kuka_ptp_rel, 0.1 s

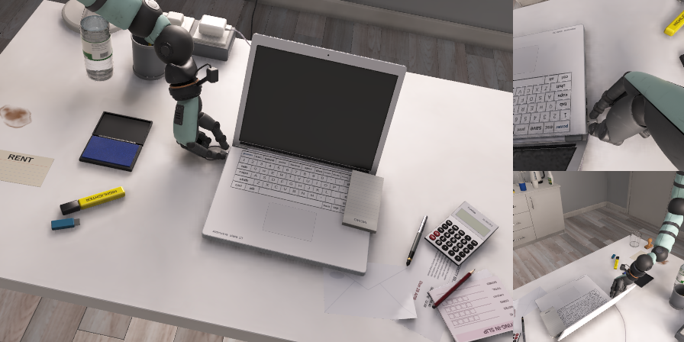R joints 5 -13 74 34 -39 121, 285 -167 746, 70 -10 -70, -59 -63 -50, 0, tips 14 35 124, 21 55 126, 5 45 65, -12 42 58, -28 39 53. Torso joints 454. Base. Camera 76 -983 1628, 23 63 -74, 97 -22 11

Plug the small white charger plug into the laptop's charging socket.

GRIP(1.3)
SET_index({index_x 0.2, index_y 2.2, index_z 0.2})
